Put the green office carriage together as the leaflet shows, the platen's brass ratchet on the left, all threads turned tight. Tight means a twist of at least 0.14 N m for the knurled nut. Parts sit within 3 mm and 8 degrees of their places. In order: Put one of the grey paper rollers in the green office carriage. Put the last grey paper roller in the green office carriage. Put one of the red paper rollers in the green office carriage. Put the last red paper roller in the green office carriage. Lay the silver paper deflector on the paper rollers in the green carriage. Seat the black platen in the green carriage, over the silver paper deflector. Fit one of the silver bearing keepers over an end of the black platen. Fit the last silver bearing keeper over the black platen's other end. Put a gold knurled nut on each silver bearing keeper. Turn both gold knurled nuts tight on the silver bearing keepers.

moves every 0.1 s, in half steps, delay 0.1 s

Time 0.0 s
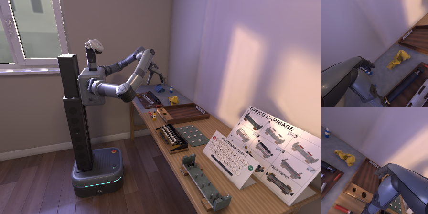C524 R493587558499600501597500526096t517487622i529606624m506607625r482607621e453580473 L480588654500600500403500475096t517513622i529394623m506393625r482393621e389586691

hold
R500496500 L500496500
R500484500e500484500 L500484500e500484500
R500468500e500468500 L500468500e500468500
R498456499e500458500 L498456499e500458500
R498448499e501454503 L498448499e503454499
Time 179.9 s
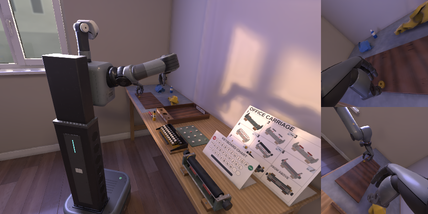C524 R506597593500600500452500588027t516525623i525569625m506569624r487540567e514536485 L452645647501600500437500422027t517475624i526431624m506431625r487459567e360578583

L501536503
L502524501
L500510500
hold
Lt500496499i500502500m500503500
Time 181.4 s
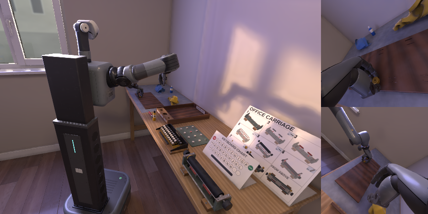C524 R507597593500600500452500588027t516525623i525569625m506569624r487540567e514536485 L452652647501600499437500422014t517468623i525435625m506440624r487459564e362581582

Li500505499r500500497
Lt501493498m500502499r500500497
R497500501 L500496500i500505499
R487504512 L500482500r500499497e494486504
R476510526500502500500 L500460500e487476509
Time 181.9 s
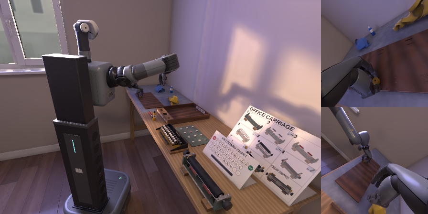C524 R506597594500600500452500588027t516525623i525569625m506569624r487540567e515537486 L452651647501600499437500422014t517469623i525436625m506440624r487459559e361579582

R459520547 L498430499e476460517
R441528564500502500500 L495404493498498499500e466448523
R428530578501504498500 L486394475498492499500i500506498r500499499e446444522
R423532582503506499500 L472398453498484499500t501492498m500503499
R420534583 L455416428500478500500t501491498i499507498
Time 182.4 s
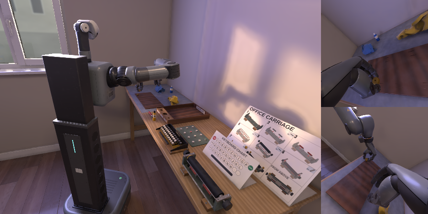C524 R492604610500600499454501589027t516525623i525569625m506569624r487540567e519556503 L450629644502600499441501420014t517469623i525436625m506441623r487458557e349567588

R420534585503504499500e480560598 L444434412499472502500
R422534584501506498500 L440450405497468501500t502490497
R422536584 L440452401497468501500
R424536585503504499500 L438454400499468502500e453476499
R424534585503506499500 L440454401499468502500e463474497
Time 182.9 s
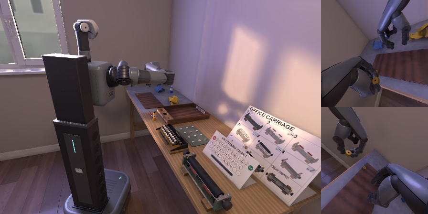C524 R472613631500600499457501590027t516525623i525569625m506569624r487540567e512569525 L436613622502600500462501407013t517468623i525436625m506441623r486457557e334562589

R422534584 L443456404498470504500e474478498
R422536584503504499500 L447460413498472504500e480480499
R425540583503506499500 L459472435499480502500
R429544581 L474480458497486501500
R443558565503502499500 L487490480
